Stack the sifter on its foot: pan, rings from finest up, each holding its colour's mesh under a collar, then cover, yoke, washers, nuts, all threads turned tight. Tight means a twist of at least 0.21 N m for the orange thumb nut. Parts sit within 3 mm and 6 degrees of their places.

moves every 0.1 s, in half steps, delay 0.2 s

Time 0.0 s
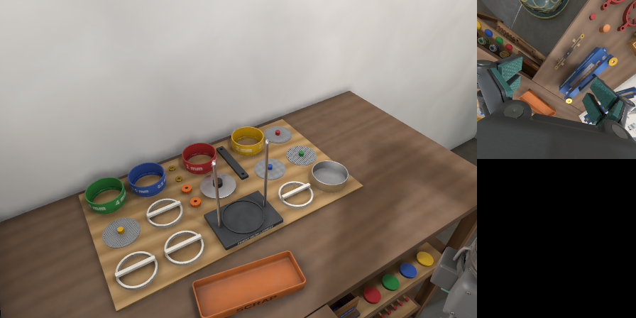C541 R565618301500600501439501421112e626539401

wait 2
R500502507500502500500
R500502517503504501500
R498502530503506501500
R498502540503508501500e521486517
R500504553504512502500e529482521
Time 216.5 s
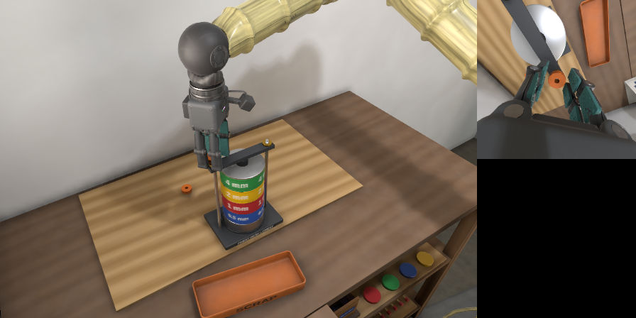C541 R485621394501600500473500404039e578549468

hold
hold
hold
R500500500500508500500
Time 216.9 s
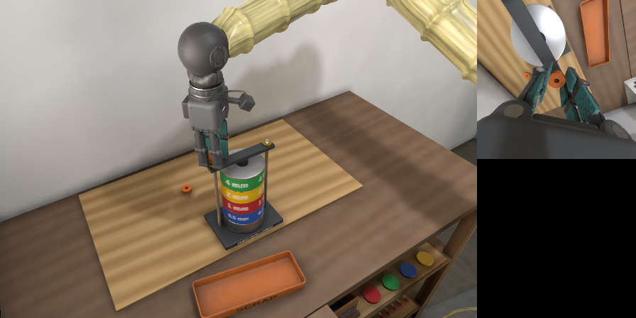C541 R485621394501600500473500404025e578549468

R500500500500544500500
R500500500500584500500
R500500500500604500500
R500500500500606500500
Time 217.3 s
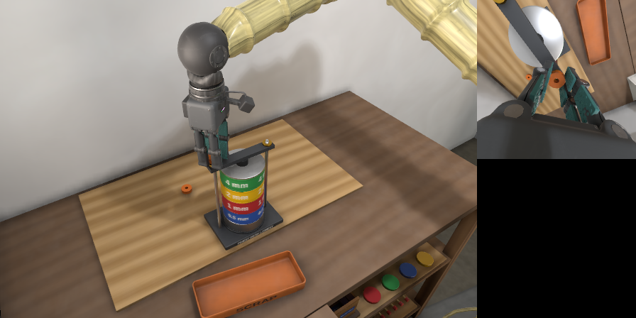C541 R485621394501600500460500408025e578548467

R500500500500606500500
R500500500500606500500
R500500500500606500500
R500500500500606500500
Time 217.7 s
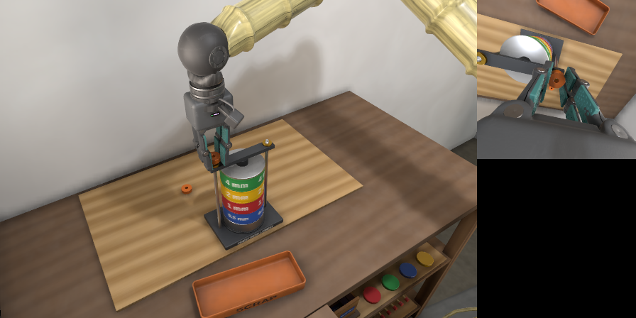C541 R485621394501600500407501463025e579541464

R500498500500606500500
R500498500499606498500
R500498500500606500500
R500498500500606500500
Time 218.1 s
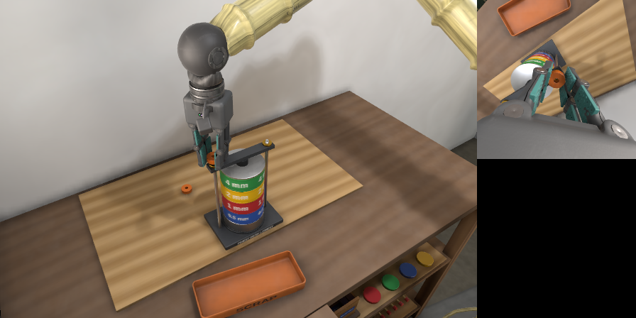C541 R485621394501600500409500541025e580534460

R500498500500606500500
R502498499500604500500e506454462
R502498499500604500500
R502498499500606500500
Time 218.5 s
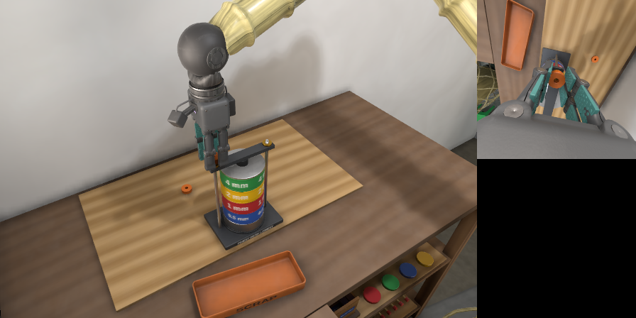C541 R485621394501600500466500594025e581526454

R502498499500606500500
R502498499500606500500
R502498499500606500500e503450443
R502498499500606500500
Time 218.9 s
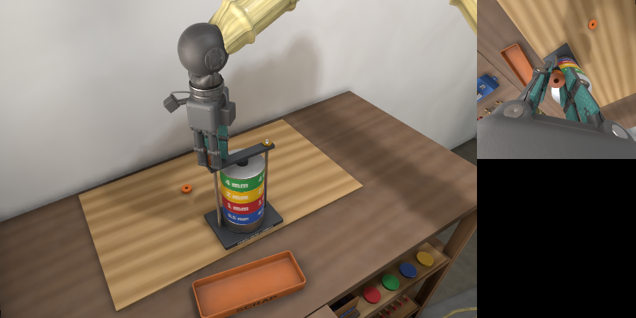C541 R485621394501600500543499590025e582516445

R499498498500606500500
R499498498500606500500e501452427
R499496498500604500500
R499496498500604500500
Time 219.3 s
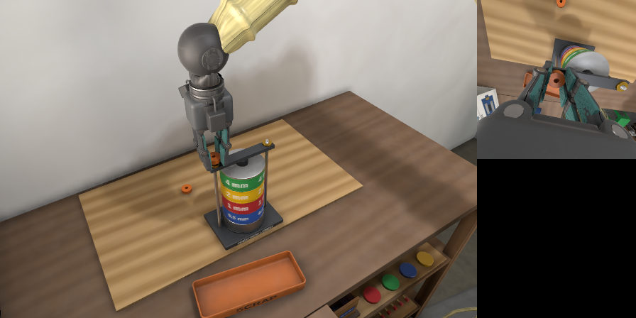C541 R485621394501600500595499532025e583506433

R499496498500606500500
R499496498502606499500
R499496498502604499500e493466401
R499496498502598499500
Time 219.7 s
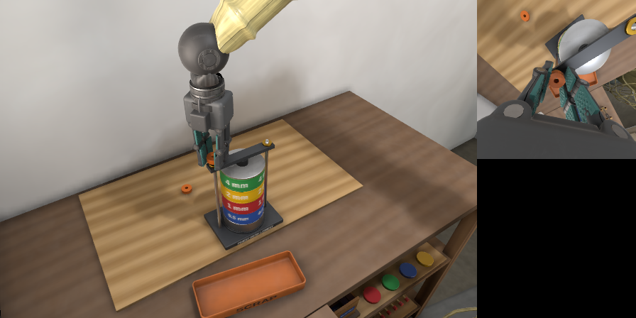C541 R485621394501600499589499454025e583497416

R497496499502562499500
hold
hold
hold
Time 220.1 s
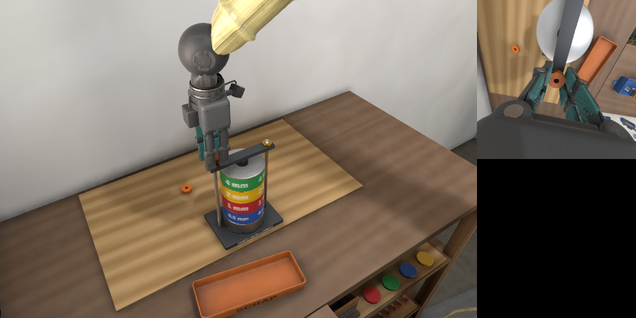C541 R485621394501600500542499409025e581492399

R497496499501500502514
hold
R499496498500498500500
hold
